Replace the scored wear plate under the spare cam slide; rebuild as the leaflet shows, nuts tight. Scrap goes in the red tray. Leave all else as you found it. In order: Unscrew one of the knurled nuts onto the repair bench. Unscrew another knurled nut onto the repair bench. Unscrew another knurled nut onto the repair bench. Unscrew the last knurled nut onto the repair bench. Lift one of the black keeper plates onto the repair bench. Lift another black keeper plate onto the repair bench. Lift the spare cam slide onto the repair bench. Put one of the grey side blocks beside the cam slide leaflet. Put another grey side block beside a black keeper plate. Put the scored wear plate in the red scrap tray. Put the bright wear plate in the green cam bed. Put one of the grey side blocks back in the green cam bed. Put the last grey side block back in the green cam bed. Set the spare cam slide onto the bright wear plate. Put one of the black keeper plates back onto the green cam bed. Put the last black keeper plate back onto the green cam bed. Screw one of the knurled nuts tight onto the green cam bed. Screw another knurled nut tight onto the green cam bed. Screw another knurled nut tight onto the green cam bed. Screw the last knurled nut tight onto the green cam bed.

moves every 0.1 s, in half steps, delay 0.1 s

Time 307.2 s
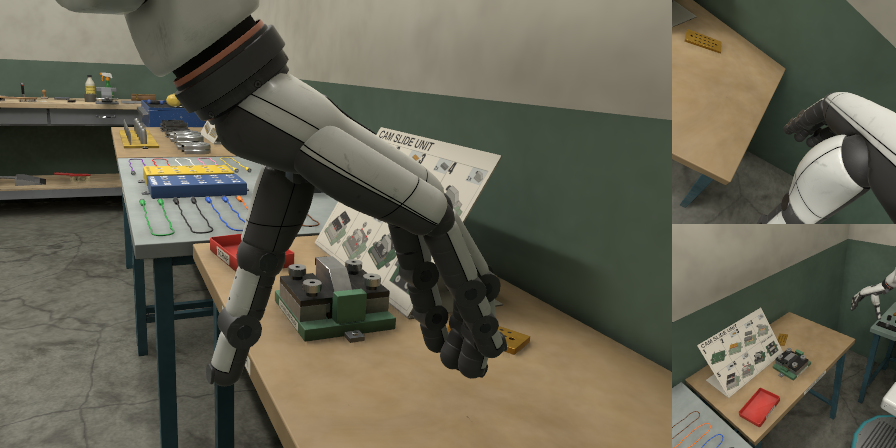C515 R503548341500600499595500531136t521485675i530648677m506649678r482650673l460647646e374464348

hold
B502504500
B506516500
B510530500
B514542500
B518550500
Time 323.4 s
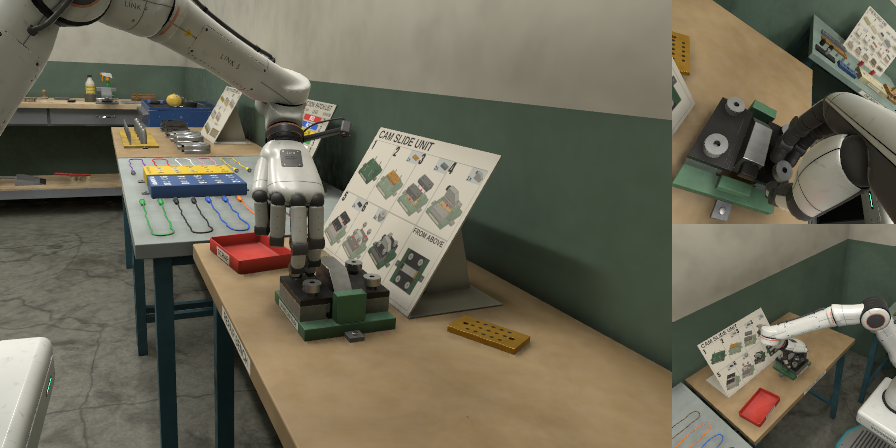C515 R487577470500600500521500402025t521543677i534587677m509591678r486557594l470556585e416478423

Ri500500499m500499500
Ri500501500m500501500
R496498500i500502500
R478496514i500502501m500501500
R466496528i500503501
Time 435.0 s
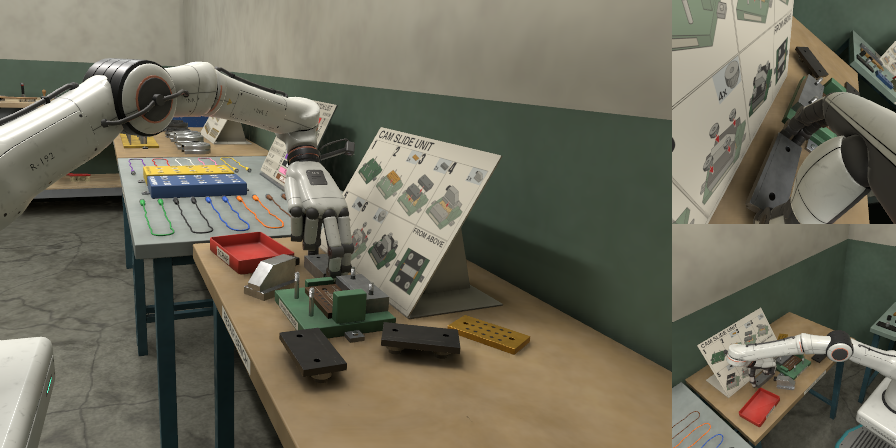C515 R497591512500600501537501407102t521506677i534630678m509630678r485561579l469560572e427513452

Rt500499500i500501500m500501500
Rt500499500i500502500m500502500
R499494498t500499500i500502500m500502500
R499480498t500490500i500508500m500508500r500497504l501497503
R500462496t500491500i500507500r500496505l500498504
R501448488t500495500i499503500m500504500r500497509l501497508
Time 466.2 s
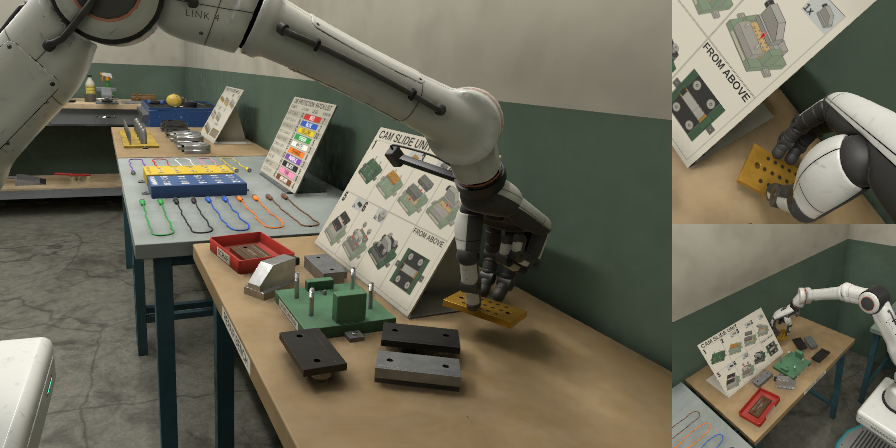C515 R557578451500600500569500572035t518541677i533595677m509599679r486560579l469560572e441483398

R405464487500516500500
R397470495498518501500
R399480514498520501500
R403488534498524501500
R414494542499524503500
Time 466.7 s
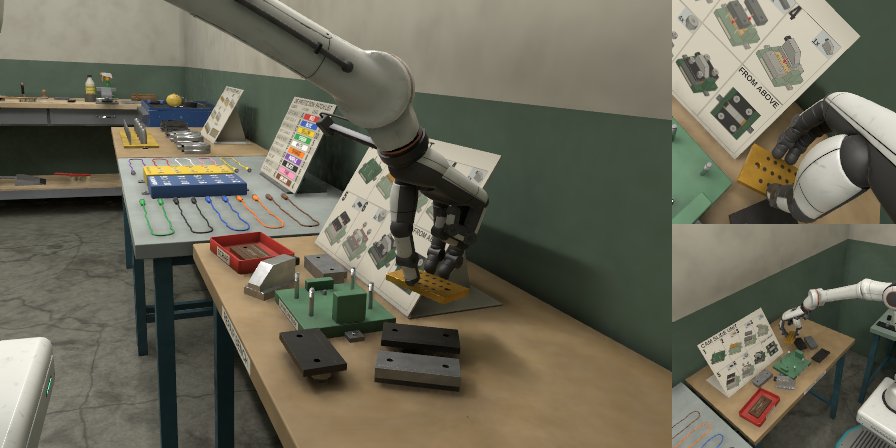C515 R529569450502600501582498558035t518541677i533595677m509600679r486560579l469560572e411467393

R425496544498520501500
R432498543498520501500
R432496545498520501500
R434496544498520501500
R442498537498516501500
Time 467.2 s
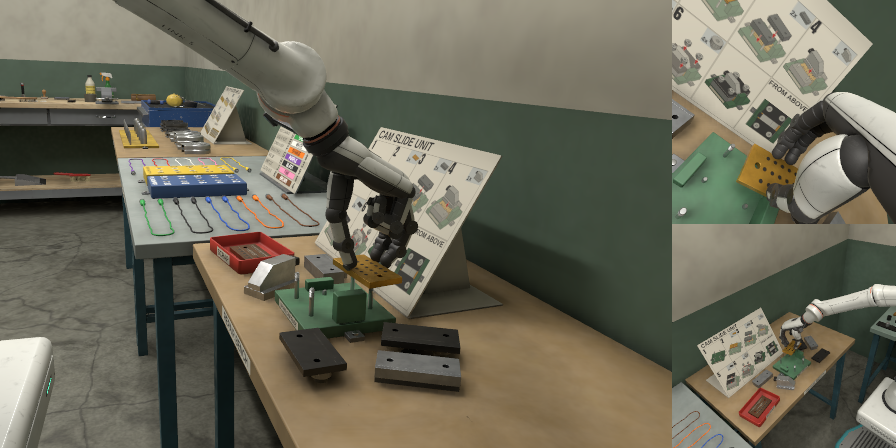C515 R512569461502600501591498541035t518541677i533595677m509600679r486560579l469560572e401465392

R452506530498512501500
R469522518500508500500
R484536509500504500500
R494540501
R499532498
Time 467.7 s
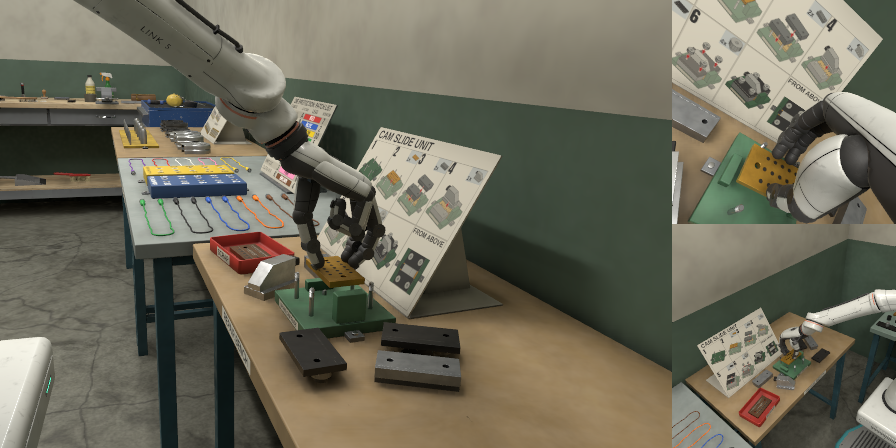C515 R501574469503600500595498531035t518541677i533595677m509600679r486560579l469560572e399464393

R499516498
R498502496
hold
hold
R500496496
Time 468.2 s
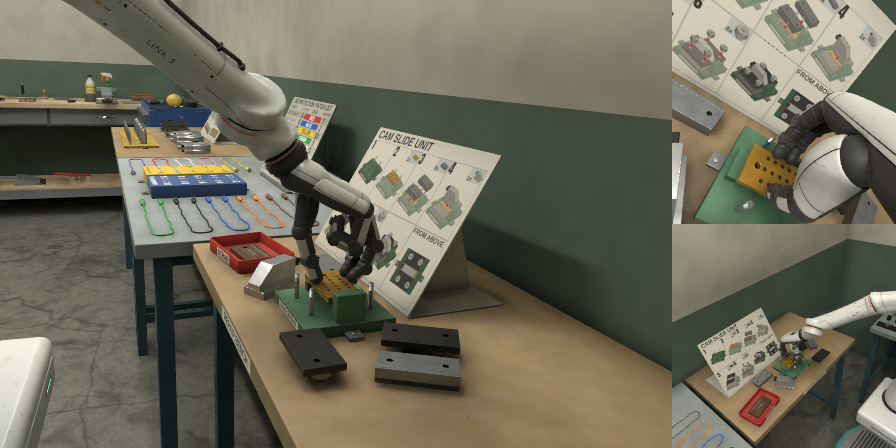C515 R501579469502600500595498532035t518541677i533595677m509600679r486560579l469560572e401465395

R500498491
R500500491
R500500496
hold
hold
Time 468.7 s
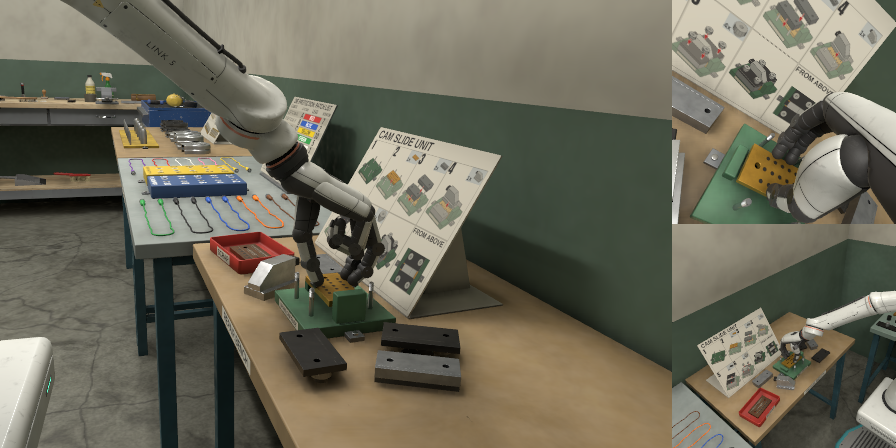C515 R501580468502600500595498532035t518541677i533595677m509600679r486560579l469560572e401465395

hold
R499500498
R498504496
R497508497
R497506499
hold
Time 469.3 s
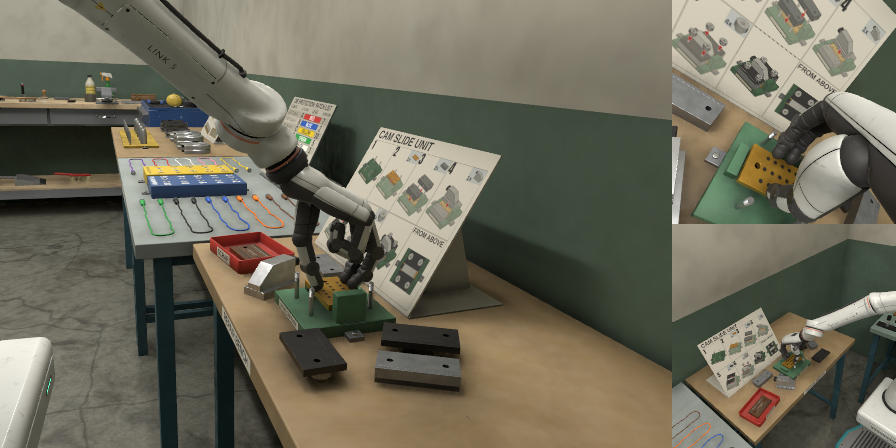C515 R501582468502600500595498532035t518541677i533595677m509600679r486560579l469560572e401465395

hold
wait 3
R500494496
hold
hold
hold
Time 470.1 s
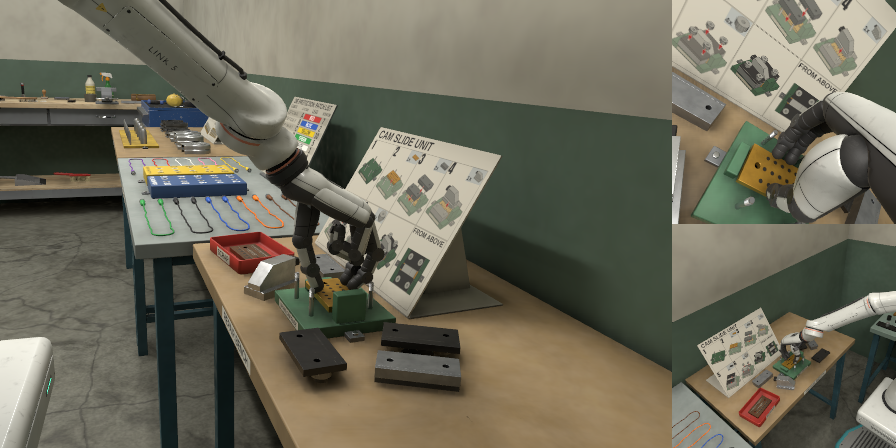C515 R501582468502600500595498532035t518541677i533595677m509600679r486560579l469560572e402465396

R499504498
R499510498
R499512498
R498508496
hold
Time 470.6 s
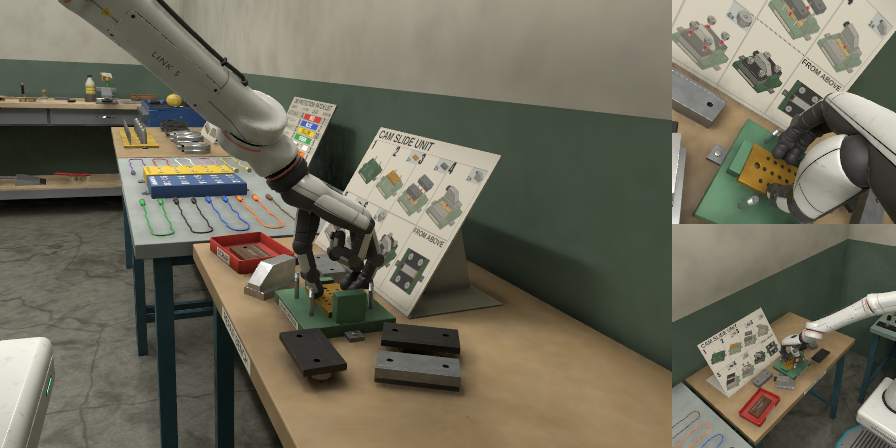C515 R501585468502600500595498532035t519541677i533595677m509599679r486560579l469560572e403465397

hold
R498502496500502500500t506535487i498485496m499482493r500501500
R498500496t504518495i499498500m499495497r500499502l501499502
Rt503483502i500523502m500519500r500498509l501497506
Rt503459501i502539501m500535500r500498508l502495509
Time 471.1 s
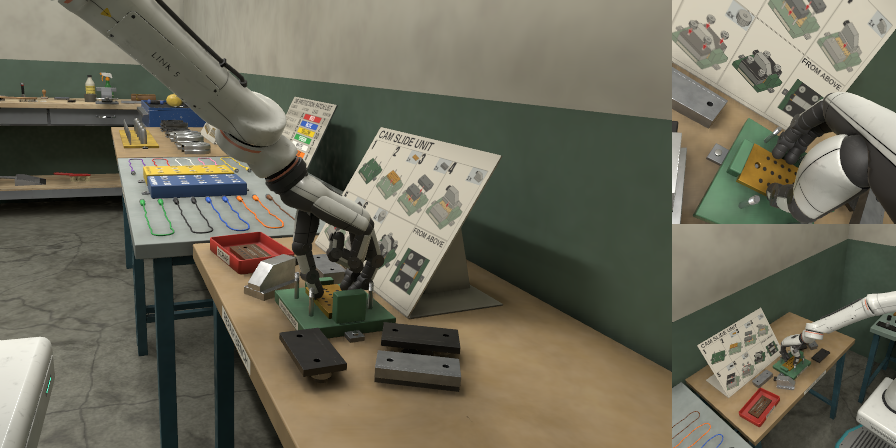C515 R501585467502600500595498531038t519542676i533599678m509603678r486559583l469558575e403465397

Rt503453500i501540499m500534500l501498509
R499498498t501467497i500520498r500500503
R499484498t500489498i499505499r500500503l500500503
R499472498t499499500r500500503l500500502
R499464498r500500503
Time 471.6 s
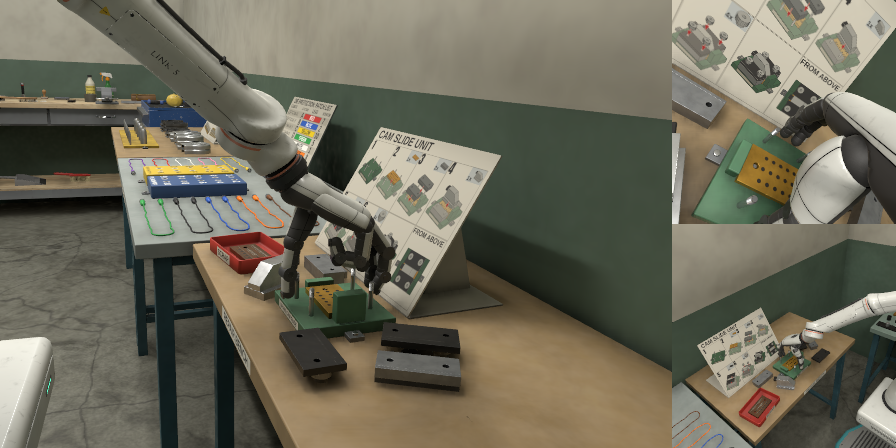C515 R501583467502600500595498531122t522494676i534637678m509637678r486558590l470555584e403465396

R500462496
R504462489500502500500r500499502
R508466483500504500500
R513472475500506500500
R519478463501508502500
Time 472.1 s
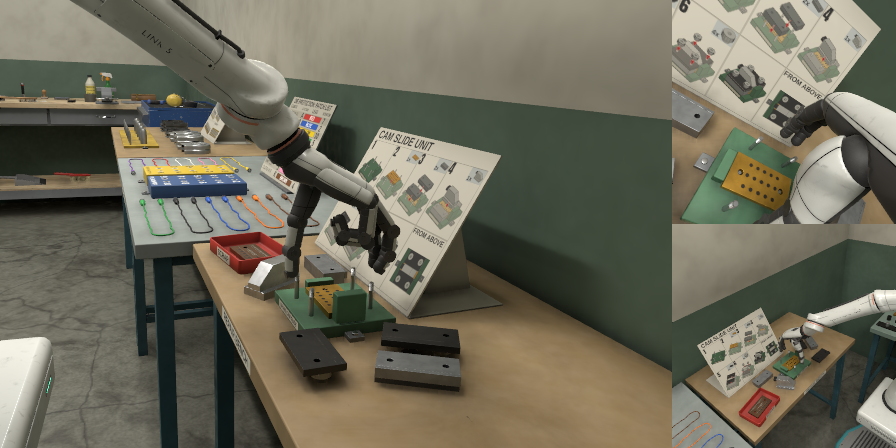C515 R503574465503600500596498529120t521496677i534637678m509637678r486557594l470556585e399464393

R524486455501512502500
R527492451500514500500
R530498443498514501500
R534500437498514501500
R537504431500518500500
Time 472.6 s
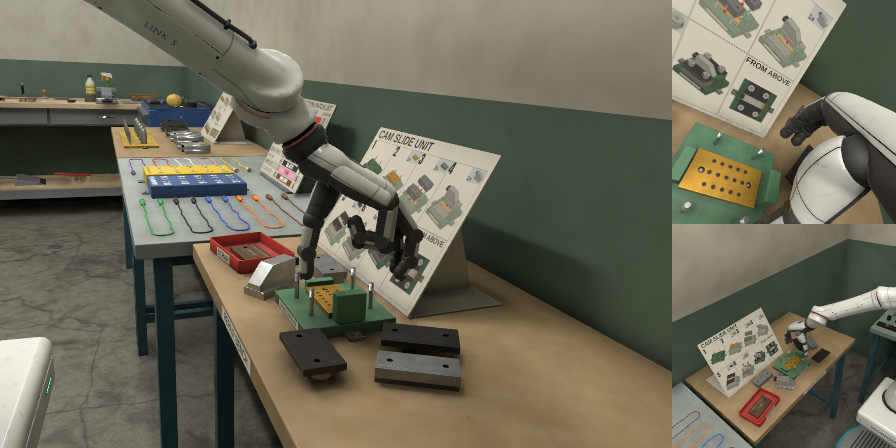C515 R510572452501600500598499518120t521496677i534637678m509637678r486557594l470556585e398464391

R538508428500518500500
R539512430500518500500
R539516430497518499500
R537520429497518499500
R537522431499518498500
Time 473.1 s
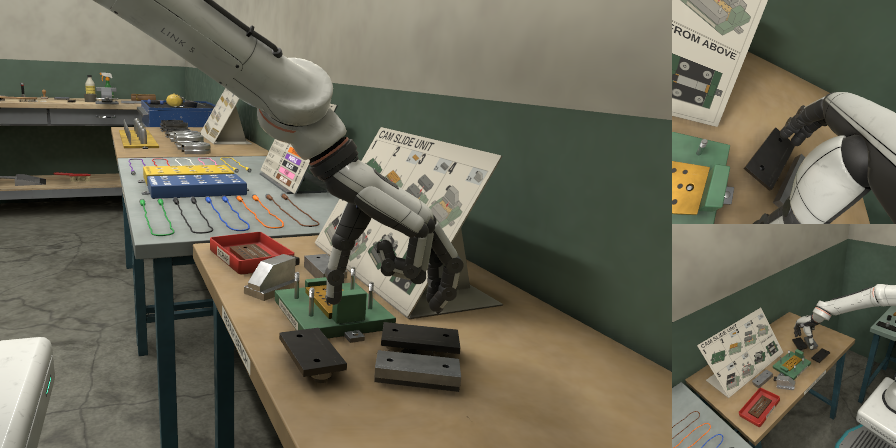C515 R522576431500600500600500499120t521496677i534637678m509637678r486557594l470556585e404465390

R534518439499516498500
R527516447497514499500
R523514457497512499500
R517514469500508500500
R509516481499504498500
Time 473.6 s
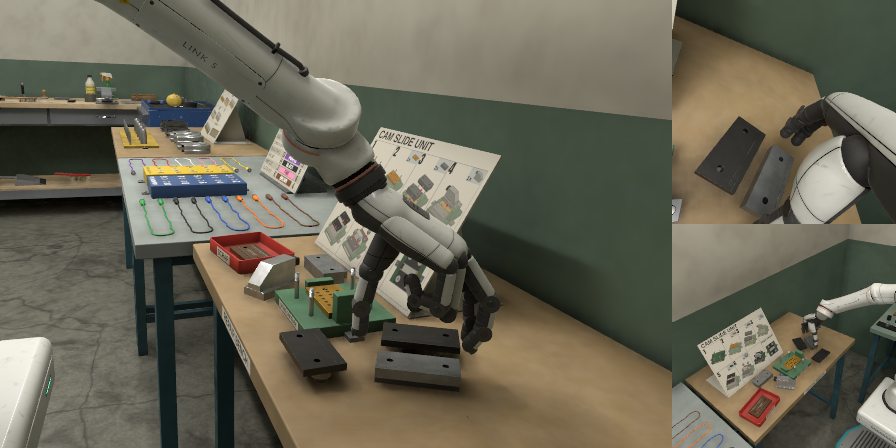C515 R529580419499600500599501488120t521496677i534637678m509637678r486557594l470556585e409466390

R502516490
R499510498
hold
hold
R497498499
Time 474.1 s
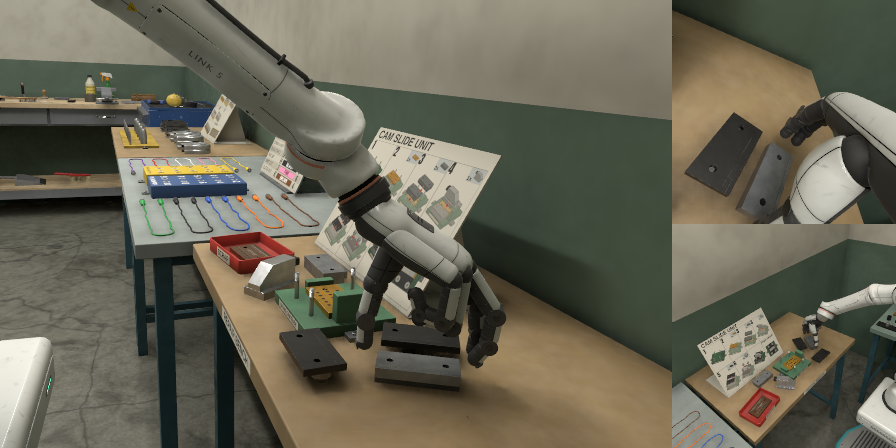C515 R530583417500600500599500487120t521496677i534637678m509637678r486557594l470556585e411467391

hold
hold
R499512498
R497528499
R498536501500502500500
R498530501
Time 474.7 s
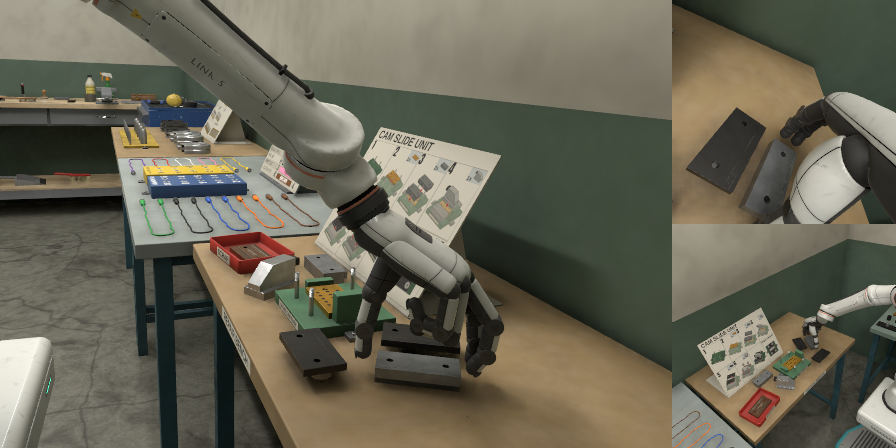C515 R530588417500600500599500486120t521496677i534637678m509637678r486557594l470556585e412467391

R498518501
hold
hold
hold
Rt500505500i500494500m500495500
hold
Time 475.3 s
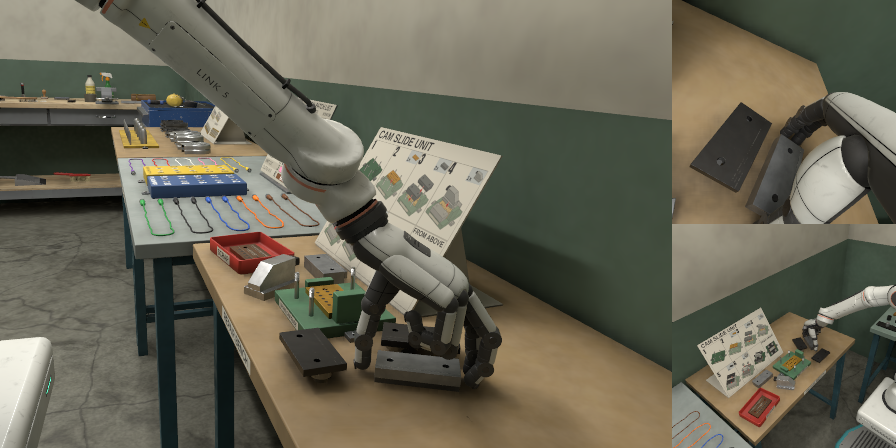C515 R530591417500600500599500486119t521496677i534637678m509637678r486557594l470556585e415468392

Rt500504500i500494500m500495500
Rt500504500i500494500m500495500
Rt500504500i500499500m500495500
Rt500504500m500500501
Rt500506501i500494501m500496500
Rt501525500i499484501m500486499r500500497l501500497
Rt502543496i498475500m500477497r500500496
Rt503550494i498472499m499475496r500500496l501501496
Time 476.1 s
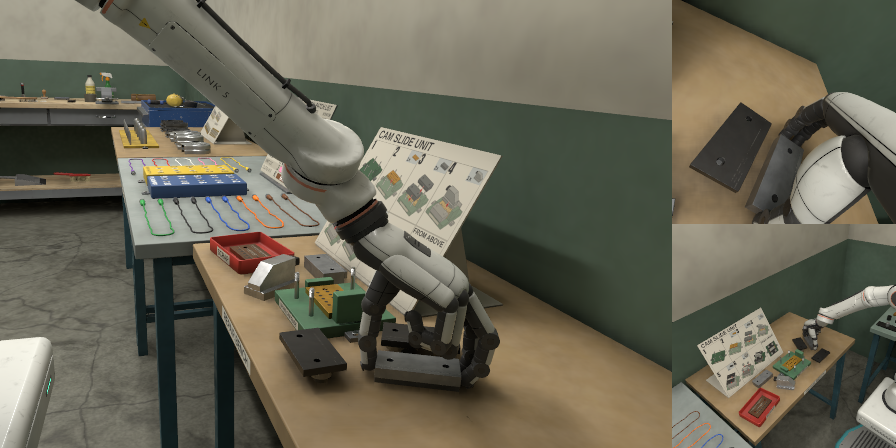C515 R530591417500600500599500486103t521505677i534629678m509630678r486557593l470556584e415468392

R497496499t503550493m499474496r500500496l501501496
R499492498i498472499r500500496
R499484498r500501496l500501497
R499474498r499501496l500501497
R500472500502500499500
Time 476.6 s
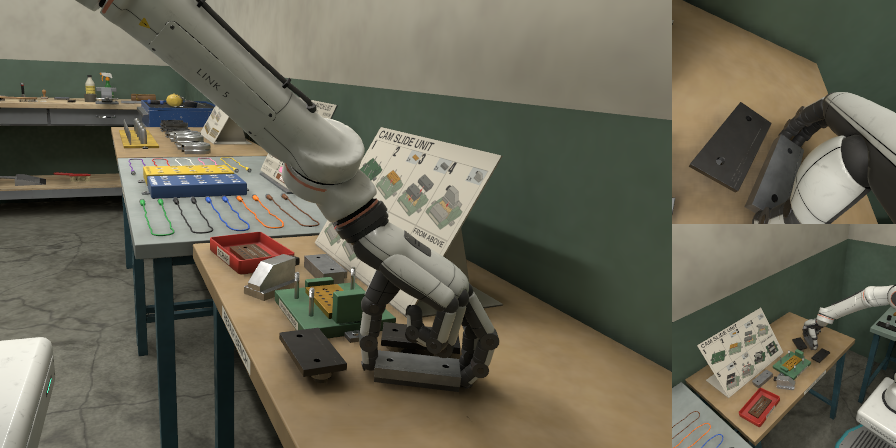C515 R530591417500600500599500486101t522506677i533629678m509629678r486557586l470557578e414468392

R500480500r499501496l500501497
R499484498
Rt502549493r500501497l500501497
hold
R498494501r500502499
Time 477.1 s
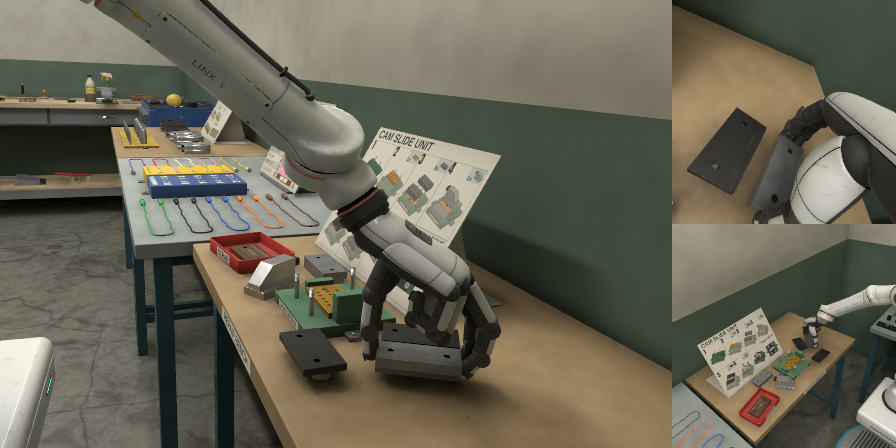C515 R530587417500600500599500486101t522506677i533629678m509629678r486559580l469559573e413467391

R496484506500502500500
R491466515500508500500
R485450531500518500500r499502499
R475444548500530500500
R471446559498536501500
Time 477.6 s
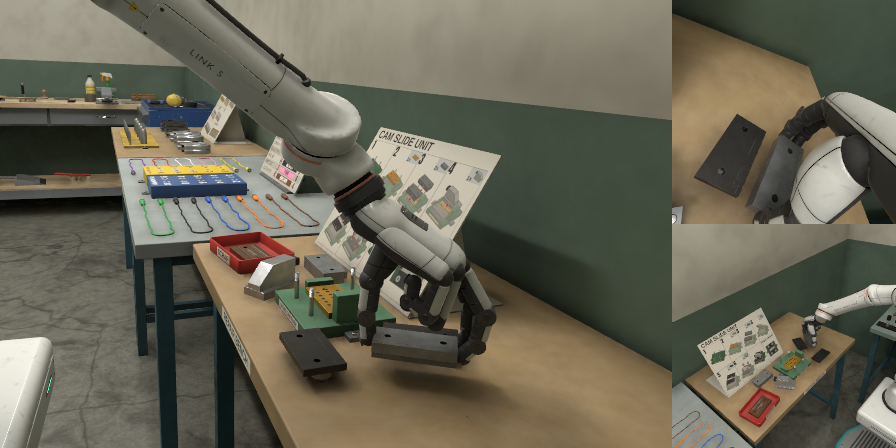C515 R528582421500600501598500479101t521506677i533629678m509629678r486561580l469559573e410466392

R471454563498536501500
R471464563498536501500
R469472564499536503500
R469478564499536503500
R471484563499536503500
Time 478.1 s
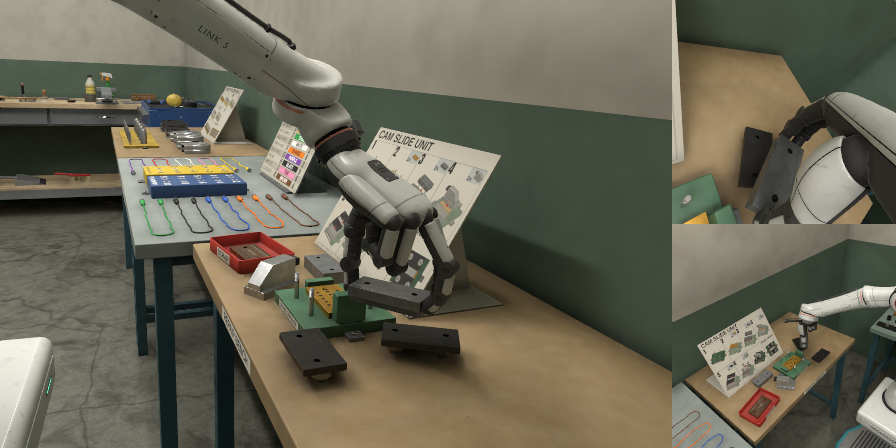C515 R520571439501600500583499444101t521506677i533629678m509629678r485561579l469559572e411468400

R470488561499536503500
R470490561501536502500
R470490561501536502500
R472490560499536503500
R472490560499536503500
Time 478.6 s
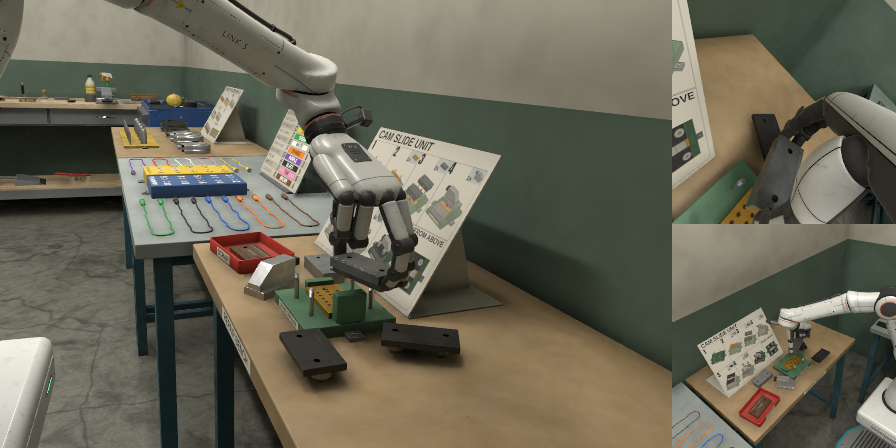C515 R512569456501600500558499419101t521506677i533629678m509629678r485561579l469559572e417474414

R473492558501534502500
R477498543501526502500
R486506524501514502500
R494508507
R497502499501502502500
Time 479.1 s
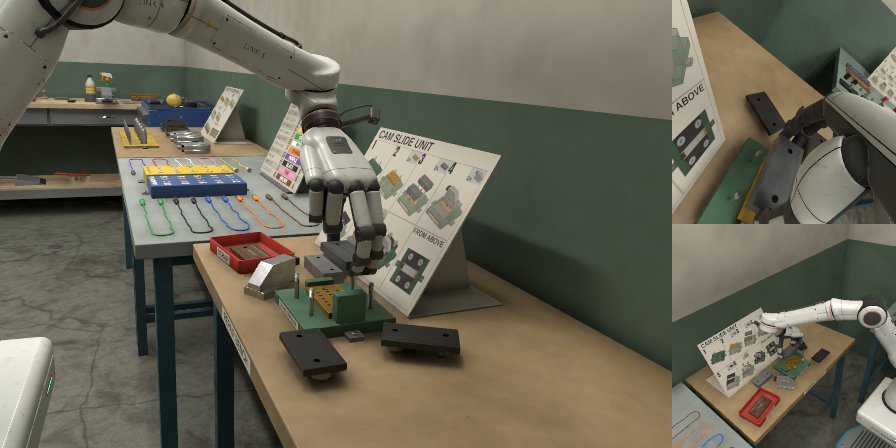C515 R507571468500600499538499407101t521506677i533628678m509629678r485561579l469559572e422481423

hold
hold
R513492501
R527494506502500499500
R534496509
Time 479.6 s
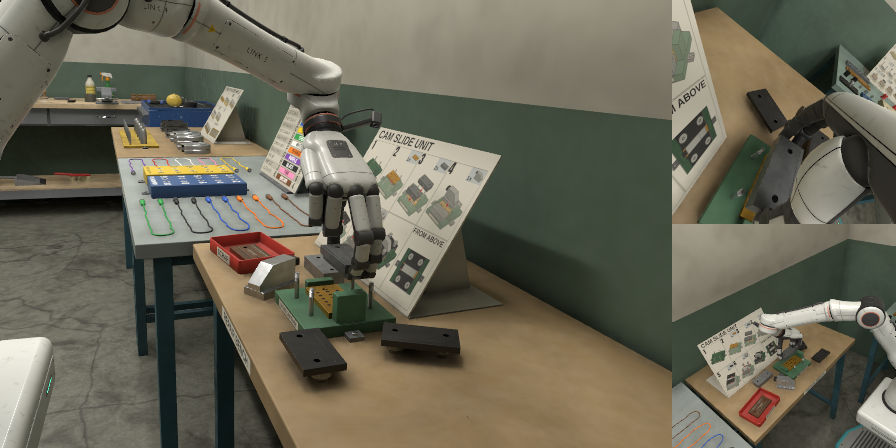C515 R509571469500600500537500407101t521506677i533628678m509629678r485561579l469559572e424483424

R530498509502500499500
R517500504
R504504500
hold
hold
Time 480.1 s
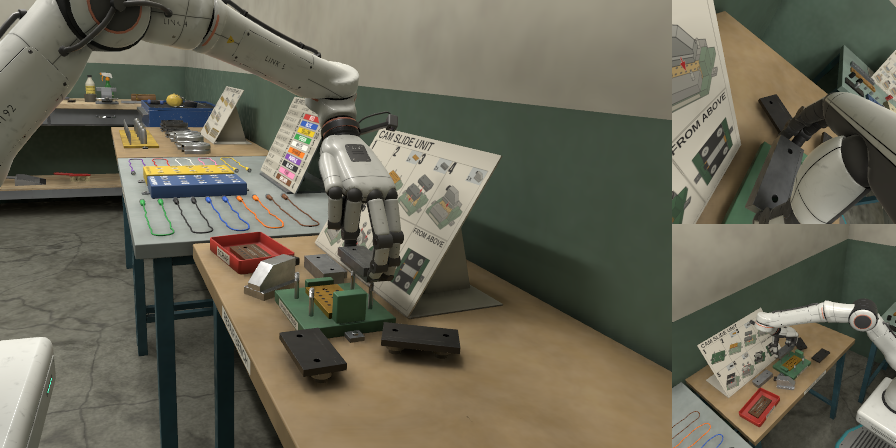C515 R514574471500600500537500407101t521506677i533628678m509629678r485561579l469559572e427486426

R498492496
hold
hold
R499496498
R497500499
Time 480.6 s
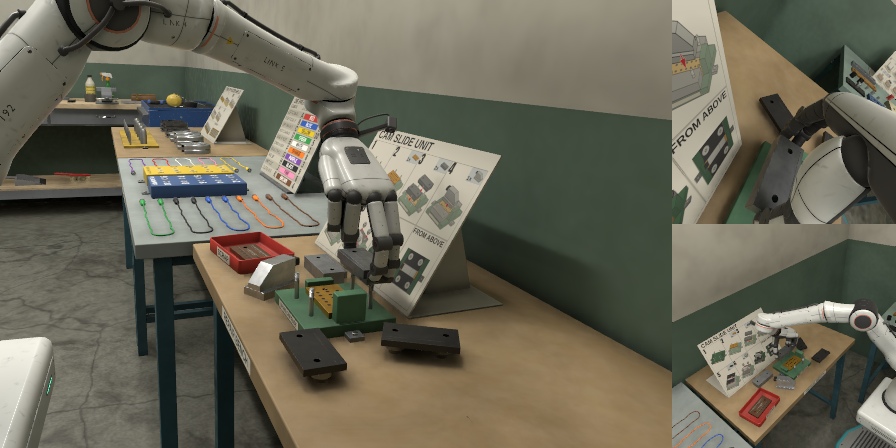C515 R514574471500600500537500407101t521506677i533628678m509629678r485561579l469559572e427486426

R497502499
R498502496
hold
hold
hold
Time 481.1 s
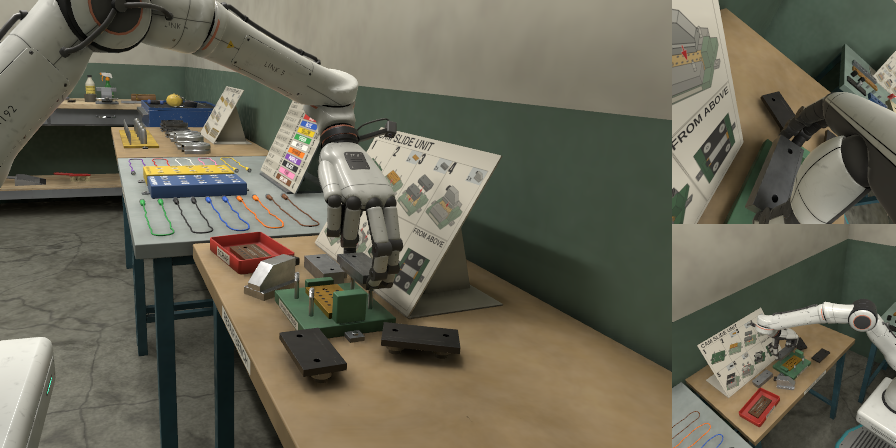C515 R514576471500600500537500407101t521506677i533628678m509629678r485561579l469559572e427486427

hold
R499504498
R499516498
R498522496
R498522496
R501520497
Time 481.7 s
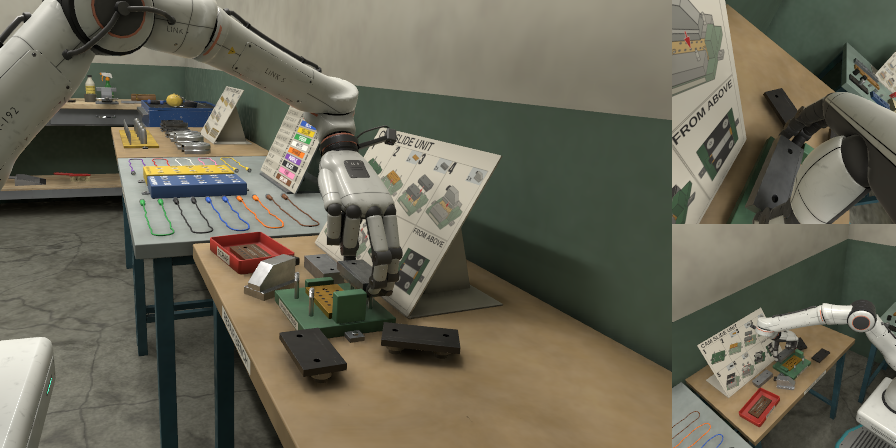C515 R514581471500600500537500407101t521506677i533628678m509629678r485561579l469559572e428487428

R502518499
R502512499
R501508497
hold
R499496498
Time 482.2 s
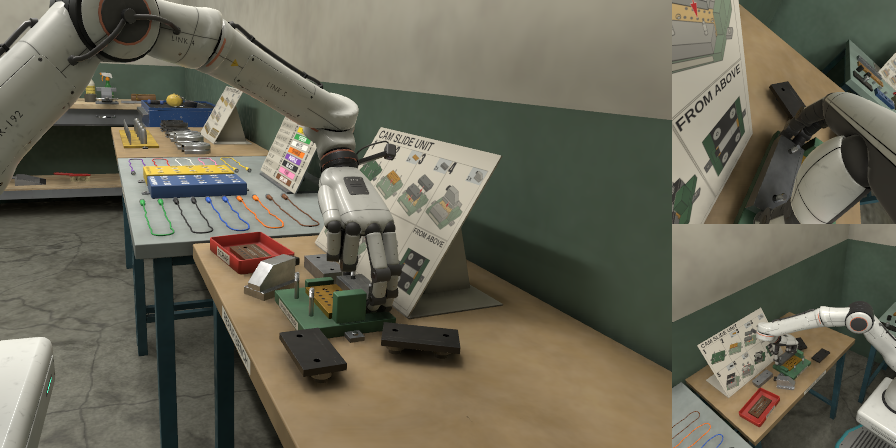C515 R515586471500600500537500407101t520506677i533628678m508629678r485561579l469559572e429489429

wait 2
R499500498t501526499i500486500m500487499
Rt500501500i500500501m500499500
Rt500499500i500501500m500501500
Rt500499500i500501500m500502500
Rt501499500i500502500m500502500
R498496496t501498500i500502500m500502500
R498482496t501491500i500508500m500507500r500497504l501498503
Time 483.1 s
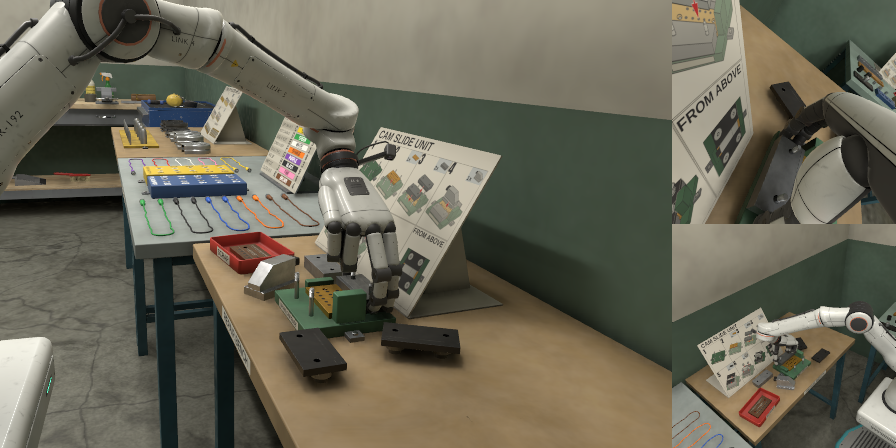C515 R515586471500600500537500407107t520503677i533631678m508632678r485561579l469559572e429489429

R499464498t501493500i500506500m501506500r500498504l501496505
R499446498i501503500m501503500r500497509l501498507
R497440499r500500506l501499505
R493452505r500499503
R490474517r500500503l500500502
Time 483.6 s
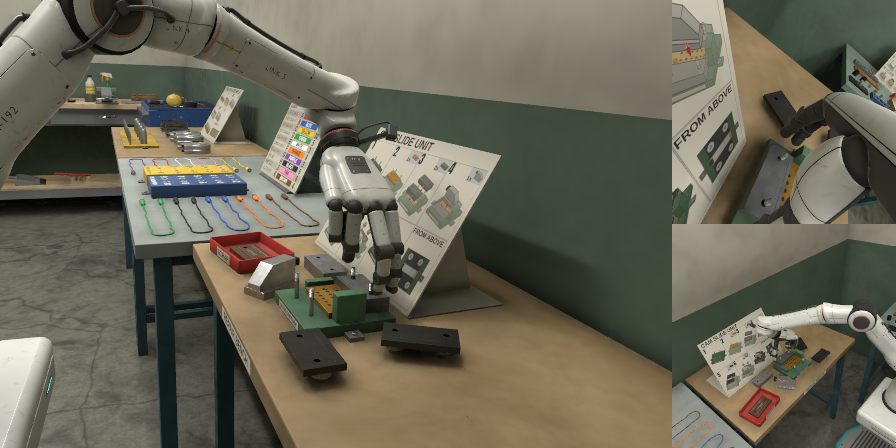C515 R515576471500600501537500407121t521495677i534638678m509637678r485558588l469556580e428486427

R483488536l500500502
R476494554r500500503l501500502
R467498574r500500503l501500503
R462498587
R463500584r500499502
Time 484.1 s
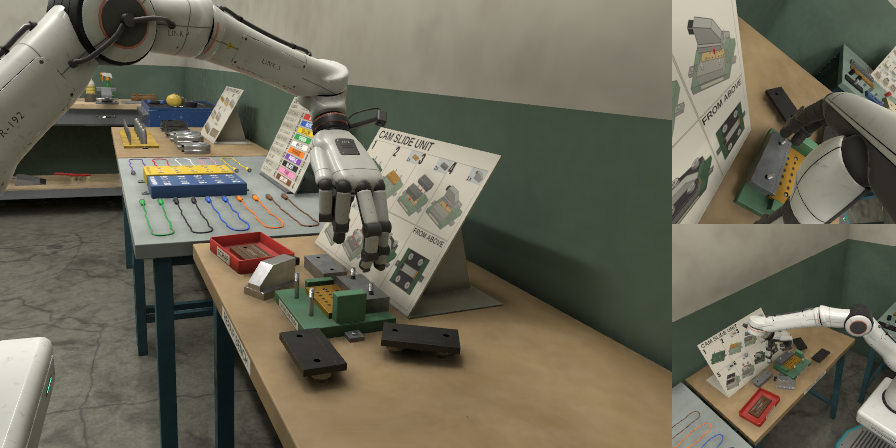C515 R510572483500600500537500407121t521495677i534638678m509637678r486558592l470556583e427491433

R467502574
R472516565
R472530560
R476538554
R478536549
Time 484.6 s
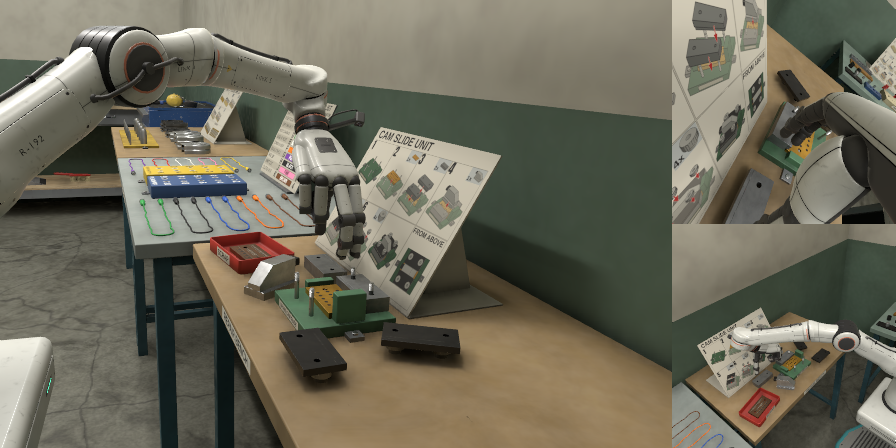C515 R500577506500600500537500407121t521495677i534638678m509637678r486557594l470556585e427507449

R486532532
R494526511
R500514500
R499500498500500500500
hold
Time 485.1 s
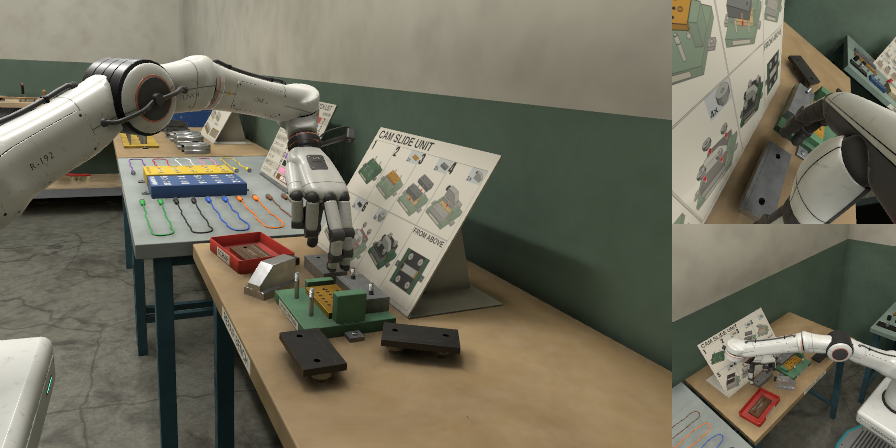C515 R498584512500600500537500407121t521495677i534638678m509637678r486557594l470556585e427513452

hold
R498512496
R497528497502498499500
R497534499
R497528499502498499500
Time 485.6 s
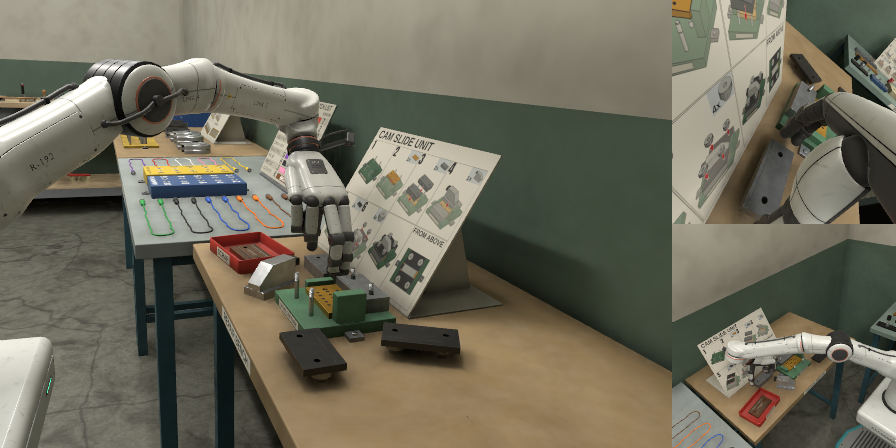C515 R497588512500600500538500407121t521495677i534638678m509637678r486557594l470556585e427513452

R498516496
hold
hold
R499498498
hold
